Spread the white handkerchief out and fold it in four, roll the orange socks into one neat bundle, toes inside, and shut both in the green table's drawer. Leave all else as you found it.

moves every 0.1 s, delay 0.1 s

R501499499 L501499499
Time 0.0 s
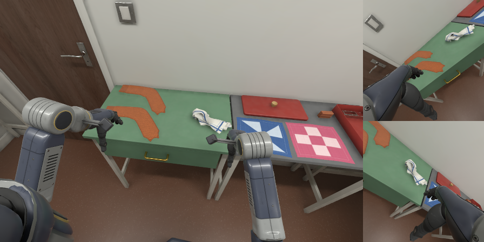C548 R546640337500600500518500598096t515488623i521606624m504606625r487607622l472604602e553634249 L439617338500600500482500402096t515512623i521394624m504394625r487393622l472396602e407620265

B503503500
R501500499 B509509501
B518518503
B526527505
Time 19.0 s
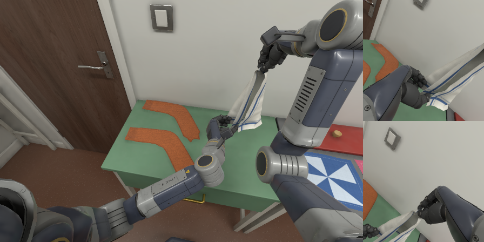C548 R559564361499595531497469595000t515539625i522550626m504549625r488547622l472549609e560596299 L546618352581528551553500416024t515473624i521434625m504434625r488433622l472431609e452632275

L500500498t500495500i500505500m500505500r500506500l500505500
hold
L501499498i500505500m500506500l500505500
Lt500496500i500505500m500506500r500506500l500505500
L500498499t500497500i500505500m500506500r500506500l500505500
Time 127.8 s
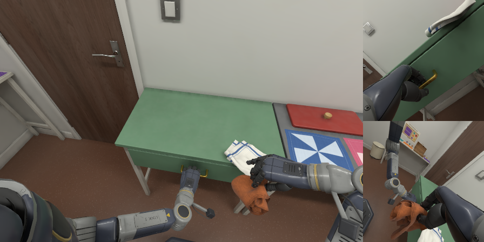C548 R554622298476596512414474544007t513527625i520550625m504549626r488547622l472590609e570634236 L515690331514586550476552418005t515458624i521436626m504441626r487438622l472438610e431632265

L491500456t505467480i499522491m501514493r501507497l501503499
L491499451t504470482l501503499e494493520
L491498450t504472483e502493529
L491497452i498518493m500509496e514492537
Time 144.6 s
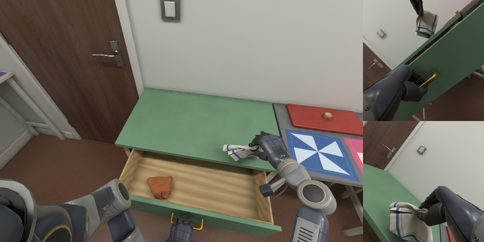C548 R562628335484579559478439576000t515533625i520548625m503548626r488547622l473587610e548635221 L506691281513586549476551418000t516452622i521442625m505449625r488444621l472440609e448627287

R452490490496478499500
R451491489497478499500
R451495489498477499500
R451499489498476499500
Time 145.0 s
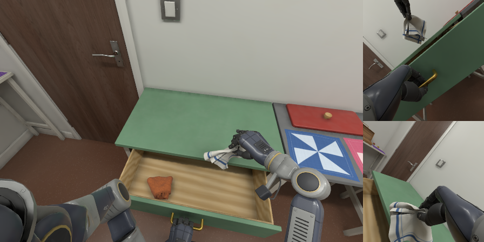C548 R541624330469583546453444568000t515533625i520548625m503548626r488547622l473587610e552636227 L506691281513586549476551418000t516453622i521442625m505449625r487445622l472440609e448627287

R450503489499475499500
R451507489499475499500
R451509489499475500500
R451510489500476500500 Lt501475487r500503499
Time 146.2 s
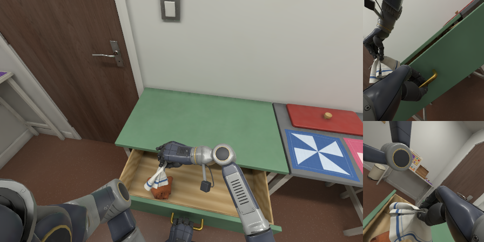C548 R479645324447584511418446518000t515534625i520548625m503547626r488547622l473587610e555635247 L506691281514586549476551418000t516452622i521442625m505449625r487445621l472440608e448627287

R479530503
R490532501
R501532500
R509531498500501500500
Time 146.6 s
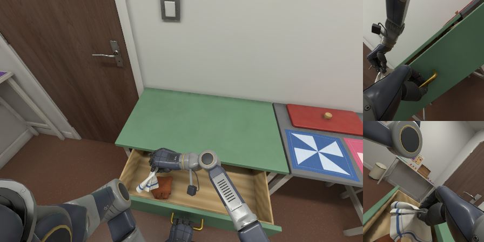C548 R472659325446584511418445516000t515534625i520548625m503547626r488547622l473587610e554634250 L506691281514586549476551418000t516452622i521442625m505449625r487445621l472440608e448627287

R515530496
R519529496500500499500
R522526496500500498500
R524525496500500497500
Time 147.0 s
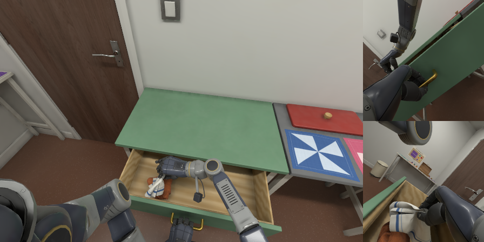C548 R479672325447584511418446517000t515534625i520548625m503547626r488547622l473587610e554635247 L506691281514586549476551418000t516452622i521442625m505449625r487445621l472440608e448627287

R526523495499500496500
R528521495499500496500
R531518495499500495500
R533516494499500494500
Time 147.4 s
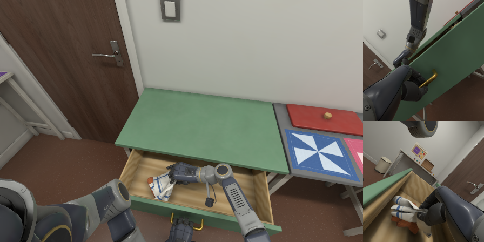C548 R491683323452587510415451518000t515534625i520548625m503547626r488547622l473587610e555635244 L506691281514586549476551418000t516452622i521442625m505449625r487445621l472440608e448627287

R534514494499500494500
R535514494499500494500
R535514495498500493500
R534513495498500492500
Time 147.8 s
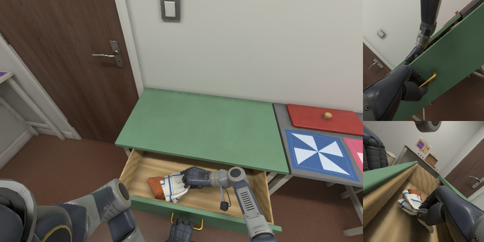C548 R507689321459591509411459519000t515534625i520548625m503547626r488547622l473588610e556635241 L506691281514586549476551418000t516452622i521442625m505449625r487445621l472440608e448627287

R533512495499500491500
R532513494498500492500
R529512495498500493500
R524511496499500493500
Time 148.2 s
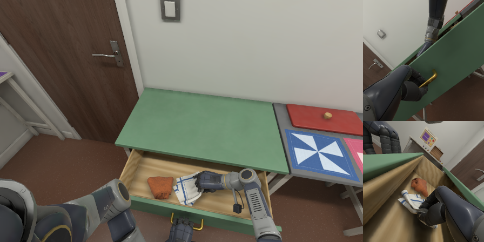C548 R522696319470595506407470520000t515533625i520548625m503547626r488547622l473588610e557635241 L506691281514586549476551418000t516452622i521442625m505449625r487445621l472440608e448627287

R520510496499499494500
R517510497499500495500
R515509498499500495500
R514509497499500495500
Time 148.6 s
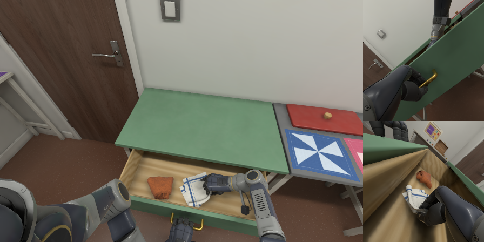C548 R531701318478597505405478520000t515533625i520548625m503547626r488547622l473588610e557635242 L506691281514586549476551418000t516452622i521442625m505449625r487445621l472440608e448627287

R511507497499500496500 Li500517493r500504498
R507504498
R503501499
R500499499500500499500 Lt500474486i497513495r501503499l501506498
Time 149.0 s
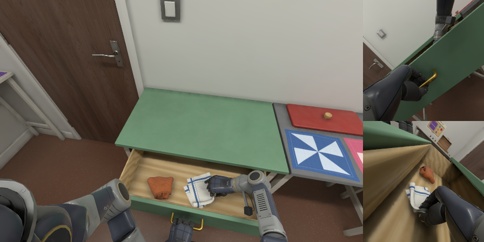C548 R536704317482598503404482520000t515533625i520548625m503547626r488547622l473588610e558635242 L506691281513586549476551418000t516453622i524443625m505449625r486446621l473441608e448627287

R499499499
hold
Rm501495497 Li498515494
R500499499t501512495i501498499m501502499r499507501l499500500
R501499499t500495499i502516503m500515501r498521502l499499500
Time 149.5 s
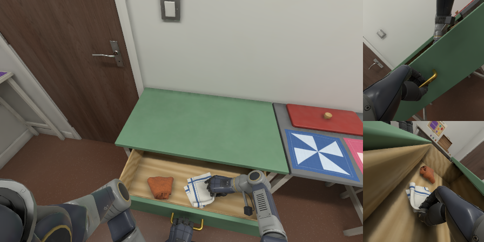C548 R536704317483598503404483520000t515534625i520548625m503548626r488547622l473588610e558635242 L506691281513586549476551418000t516452622i522442625m505449625r487446621l473440608e448627287

R502498499t500481500i501529501m500530500r499529500l500495500
R503498499t499477500i500527500m501527500l502493500
R503498498m501515499r501516499l500499499
R503498498t500493499i500508498m501508499r501508499l500503498
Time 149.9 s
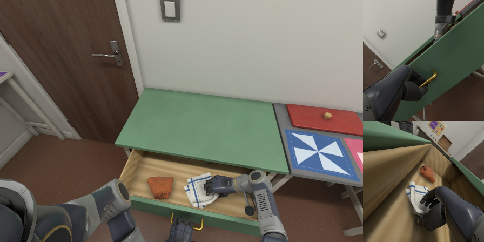C548 R537703317483598503404483520043t515517625i521575626m504576626r487575622l474579612e558635242 L506691281513586549476551418000t516452622i522442625m505449625r487446621l473441608e448627287

R503497498t500498500i500504499l499505498
R503495499i500502500l499504498
R504491498l499504498
R504486498l499504498
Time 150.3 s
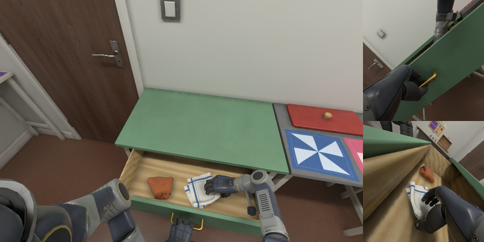C548 R539702316483598503404483520053t515513624i521581625m504581625r487581622l474579612e558635242 L506691281514586549476551418000t516452622i522443625m505449625r487446621l473441608e448627287

R504481498l499504498
R504478498l499504498
R503472498l499503498
R503465499500501501500l499503498
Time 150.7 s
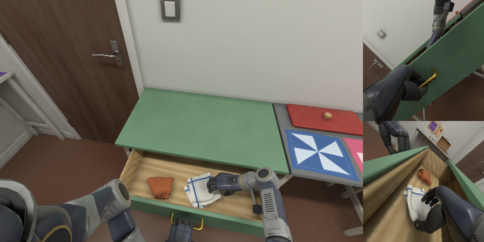C548 R541693316483598504404483520053t515513624i521580626m504581625r487581622l474580612e557635240 L506691281514586549476551418000t516452622i522443625m505449625r487446621l473441608e448627287

R503457500501502501500l499503498
R502452501500503501500l499504498
R501449501500503502500l499504498
R502448501500503502500l499504498
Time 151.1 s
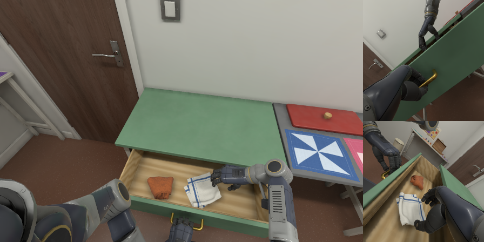C548 R542676316482598505404481523053t515513624i521580626m504581625r487581622l474579612e557636239 L506691281514586549476551418000t516452622i522443625m505449625r487446621l473441608e448627287

R506450502500506502500l499504498
R512452505501509502500l499503498
R520455508501512502500l499503498
R525457510501514502500l499503498
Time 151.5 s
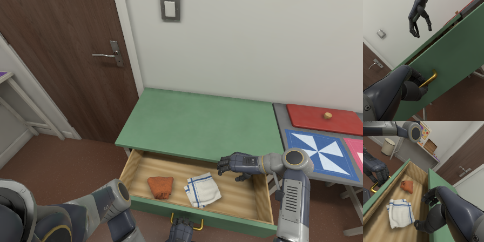C548 R546652319480598508408478533053t515513624i521580626m504581625r487581622l474579612e558635242 L506691281514586549476551418000t516452622i522443625m505449625r487446621l473441608e448627287

R527460510501515503500l499504498
R526463509501515502500l499504498
R520471507500511501500l499504498
R512480505500507501500l499504498
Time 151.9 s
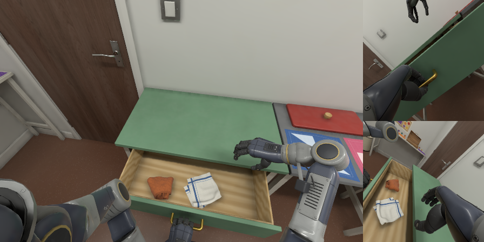C548 R558635324479597514419475553053t515513624i521580626m504581625r487581622l474579612e562634249 L506691281513586549476551418000t516452622i522443625m505449625r487446621l473441608e448627287

R505490502501504501500l499504498
Rl499503498 Li499516493m500504498r501504498
Rl499503498
R499499499l499503498
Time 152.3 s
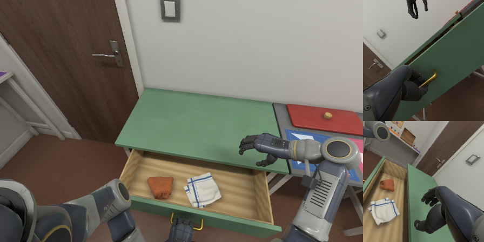C548 R560632325478596516422473556053t515513624i521580626m504581625r487581622l473579612e564633251 L506691281513586549476551418000t516452622i523443625m504449625r487446621l473441608e448627287

Rl499504498 Lt500478489i498511496m500503499r500503499l501504499
Rl499504498 Lt500491497i499504499m500501500r500501500l500502500
Rl499504498 L500496498501499499500t500501500i500499500m500499500r500499500l500499500
Rl499504498 L500497498502498499500t500502500i500498500m500498500r500498500l499498500
Rl499503498 L499497498502497499500t500503499i500497499m500497499r500497500l500498500
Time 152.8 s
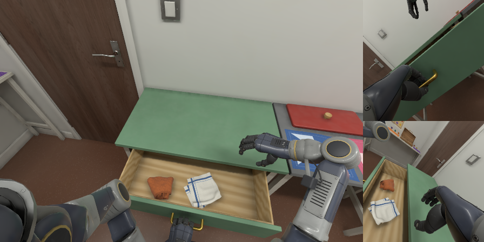C548 R560631325479596516422473556053t515513624i521580626m504581625r487581622l473579612e564633251 L506691282513585550477552418000t516455623i523441625m504448626r487445622l473440609e448627287

Rl499503498 L500498499502498499500t500503499i500496499m500496499r500496500l500497500
Rl499503498 L501499502502498499500t499515500i500488500m500489500r500488500l500490500
Rl499504498 L501499507502498499500t499523501i499485501m500483500r501484499l499486501
Rl499504498 L502499514502498499500t499520501i498490501m500484500r501490500l499490501
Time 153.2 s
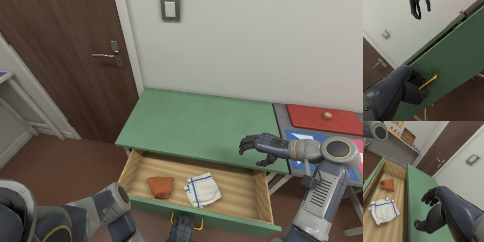C548 R560632325479596516422473556053t515513624i521580626m504581625r487581622l473579612e564633252 L506690283513584553480554419012t516464623i523433625m504440625r487437622l473433609e448629285

Rl499504498 L504500523502498500500t500510501i498499500m500490500r501494500l500496500
Rl499504498 L506499533503498500500m500489502r500495501
R500500500l499504498 L507499539m500488502
Rl499503498 L508499543502499499500t500499500m499487503r500496501
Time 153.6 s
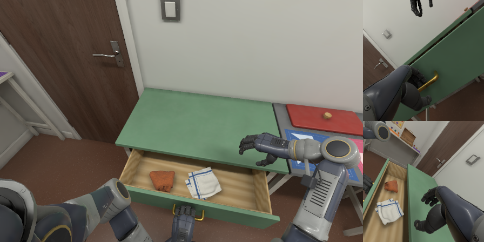C548 R561631325479596516422473556053t515513624i521580626m504581625r487581622l473580612e564633252 L508691293512582555482557420031t515478624i521428625m504435623r488430621l473426609e448627288

Rl499503498 L508498546503499499500m499487503
Rl499503498 L507498545503499500500m499487503r500498500
Rl499504498 L507498545503499500500m499487503r499500500
Rl499504498 L508499545m500487502r500501500e502489515
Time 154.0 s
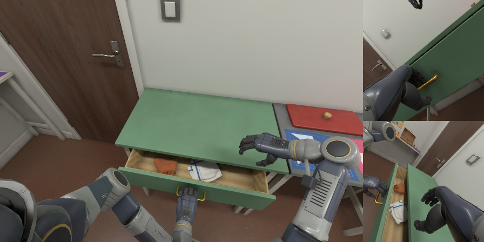C548 R561632325479596516422473556053t515513624i521580626m504581625r487581622l473579612e564633252 L512691311511581558484559421032t515478624i521429625m504432624r488426622l473426609e447624294

Rl499504498 L507498543502499499500m500487502r500502500e503490514
Rl499504498 L506498539502499499500m500487502e502492511
Rl499503498 L505498531e502494509
Rl499503498 L504498524
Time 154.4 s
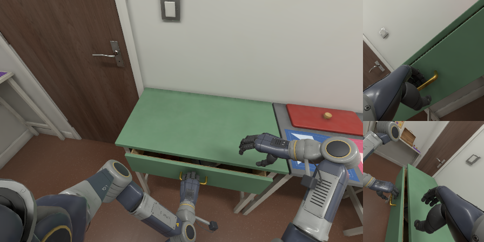C548 R561632325479596516422473556053t515513624i521580626m504581625r487581622l473580612e564633252 L515691327511579560485561422035t515478624i521429625m504427625r488428622l473426609e448620298

Rl499503498 L502498518501500500500
Rl499504498 L502498516m500492501
Rl499504498 L502498515m500493501
Rl499504498 L502498514
